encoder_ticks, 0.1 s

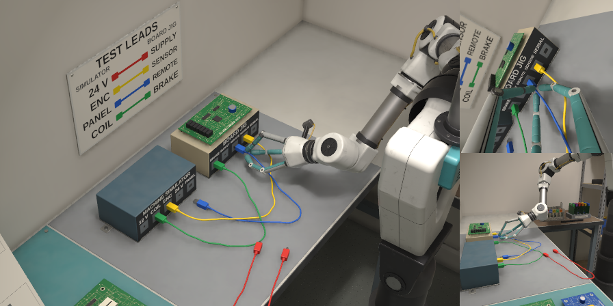R joints 56 59 -120 102 -38 -55 -49, 572 -285 39, 87 0 -49, -49 0 -87, 10, tips 0 -9 199, 11 6 199, -11 6 200. Torso joints 470. Base. Camera -284 1001 1407, 44 -61 -66, -81 -59 1
2686,2724,680,3213,1614,1417,1495,10,0,-9,199,11,6,199,-11,6,200,470,0,0,2048

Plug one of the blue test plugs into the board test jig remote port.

2678,2719,682,3207,1599,1407,1506,5,0,-11,199,8,5,199,-6,3,200,471,0,0,2048
